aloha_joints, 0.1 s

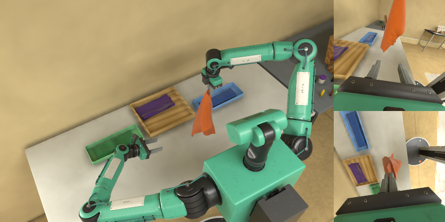R joints 137 29 -119 104 -52 80 -29, 522 -120 453, 0 -2 -100, -100 0 0, 2. L joints 57 64 -79 104 150 -47 -94, 522 188 194, 1 -95 -31, -100 -1 0, 51. Torso joints 754. Base. Camera -326 536 1566, 58 -28 -77, -46 -89 -2
[0.987, 1.119, -1.371, 1.808, 2.623, -0.820, -1.636, 0.46, 2.385, 0.506, -2.084, 1.812, -0.911, 1.400, -0.511, 0.02, 0.754, 0.000, 0.000, 0.000]

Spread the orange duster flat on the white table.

[0.987, 1.119, -1.371, 1.808, 2.623, -0.820, -1.636, 0.46, 2.385, 0.506, -2.083, 1.812, -0.911, 1.400, -0.512, 0.00, 0.754, 0.000, 0.000, 0.000]
